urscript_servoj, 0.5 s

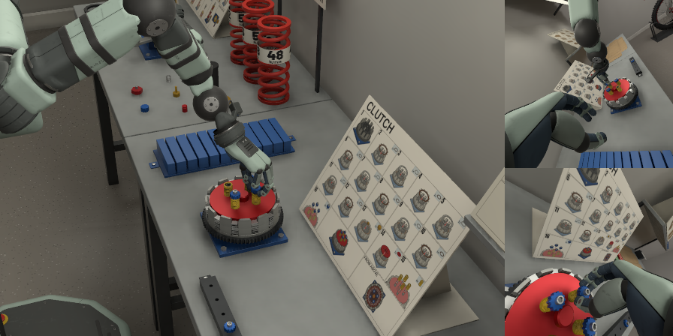R joints 124 10 24 106 54 7 46, 517 -261 119, 0 0 -100, 61 -79 0, 14, tips 12 26 104, 20 52 105, 5 53 105, -8 36 47. L joints 139 28 30 117 -6 -11 -54, 458 32 253, -5 -26 -97, -51 84 -20, 29, tips 13 -18 105, 20 -60 105, 5 -60 106, -8 -34 55. Torso joints 699. Base. Camera 95 -1469 1054, 27 78 -57, 94 -33 -1
servoj([2.1697, 0.1807, 0.4204, 1.8571, 0.9438, 0.1150, 0.7973]) # right
rq_move(209) # right
set_thumb([0.012, 0.026, 0.104]) # right
set_index([0.020, 0.052, 0.105]) # right
set_middle([0.005, 0.053, 0.105]) # right
set_ring([-0.008, 0.036, 0.047]) # right
servoj([2.4279, 0.4899, 0.5215, 2.0372, -0.1011, -0.1957, -0.9410]) # left
rq_move(163) # left
set_thumb([0.013, -0.018, 0.105]) # left
set_index([0.020, -0.060, 0.105]) # left
set_middle([0.005, -0.060, 0.106]) # left
set_ring([-0.008, -0.034, 0.055]) # left
set_torso([0.699])
set_base([0.000, 0.000, 0.0000])

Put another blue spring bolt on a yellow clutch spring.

servoj([1.9090, -0.0787, 0.3176, 1.1523, 1.2836, -0.7875, 1.3212]) # right
rq_move(253) # right
set_thumb([0.013, 0.037, 0.100]) # right
set_index([0.019, 0.046, 0.103]) # right
set_middle([0.004, 0.049, 0.103]) # right
servoj([2.4294, 0.4893, 0.5223, 2.0405, -0.1006, -0.1926, -0.9402]) # left
set_base([0.000, 0.000, 0.0002])
